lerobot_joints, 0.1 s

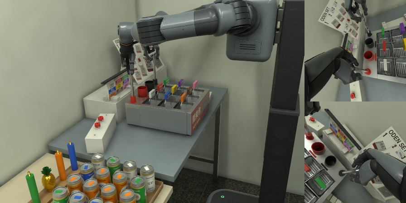R joints 56 68 -64 109 63 -65 45, 591 -207 292, -23 -6 -97, 95 20 -24, 23, tips 16 27 123, 25 67 125, 6 67 125, -13 40 66. L joints 73 52 -76 99 81 -58 9, 594 64 296, -13 19 -97, -57 79 23, 23, tips 16 -27 123, 25 -66 125, 6 -66 124, -13 -40 66. Torso joints 787. Base. Camera -80 1285 741, 39 -83 -40, -91 -40 -5
{"right_j1.pos": 55.8, "right_j2.pos": 67.7, "right_j3.pos": -63.6, "right_j4.pos": 109.2, "right_j5.pos": 63.2, "right_j6.pos": -65.2, "right_j7.pos": 45.3, "right_grip.pos": 24, "right_thumb_x.pos": 16.2, "right_thumb_y.pos": 27.3, "right_thumb_z.pos": 123.5, "right_index_x.pos": 25.3, "right_index_y.pos": 66.7, "right_index_z.pos": 124.9, "right_middle_x.pos": 5.6, "right_middle_y.pos": 66.6, "right_middle_z.pos": 124.5, "right_ring_x.pos": -13.1, "right_ring_y.pos": 40.3, "right_ring_z.pos": 66.1, "left_j1.pos": 72.8, "left_j2.pos": 51.9, "left_j3.pos": -75.8, "left_j4.pos": 99.3, "left_j5.pos": 80.7, "left_j6.pos": -57.6, "left_j7.pos": 9.1, "left_grip.pos": 23, "left_thumb_x.pos": 16.4, "left_thumb_y.pos": -27.0, "left_thumb_z.pos": 123.3, "left_index_x.pos": 25.3, "left_index_y.pos": -66.3, "left_index_z.pos": 124.7, "left_middle_x.pos": 5.6, "left_middle_y.pos": -65.8, "left_middle_z.pos": 124.2, "left_ring_x.pos": -13.1, "left_ring_y.pos": -40.2, "left_ring_z.pos": 66.2, "t1.pos": 787.1, "forward.pos": 0.0, "left.pos": 0.0, "turn_left.pos": 0.0}

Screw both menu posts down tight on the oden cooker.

{"right_j1.pos": 57.8, "right_j2.pos": 68.4, "right_j3.pos": -63.6, "right_j4.pos": 105.7, "right_j5.pos": 76.5, "right_j6.pos": -59.8, "right_j7.pos": 14.8, "right_grip.pos": 23, "right_thumb_x.pos": 16.3, "right_thumb_y.pos": 27.5, "right_thumb_z.pos": 123.5, "right_index_x.pos": 25.4, "right_index_y.pos": 67.2, "right_index_z.pos": 125.3, "right_middle_x.pos": 5.6, "right_middle_y.pos": 66.0, "right_middle_z.pos": 124.5, "right_ring_x.pos": -13.3, "right_ring_y.pos": 40.0, "right_ring_z.pos": 65.8, "left_j1.pos": 72.3, "left_j2.pos": 52.2, "left_j3.pos": -78.0, "left_j4.pos": 103.6, "left_j5.pos": 66.2, "left_j6.pos": -61.5, "left_j7.pos": 44.7, "left_grip.pos": 24, "left_thumb_x.pos": 16.3, "left_thumb_y.pos": -27.2, "left_thumb_z.pos": 123.3, "left_index_x.pos": 25.5, "left_index_y.pos": -66.1, "left_index_z.pos": 124.1, "left_middle_x.pos": 5.6, "left_middle_y.pos": -66.0, "left_middle_z.pos": 123.8, "left_ring_x.pos": -13.2, "left_ring_y.pos": -40.1, "left_ring_z.pos": 66.5, "t1.pos": 787.1, "forward.pos": -0.1, "left.pos": 0.0, "turn_left.pos": 0.0}
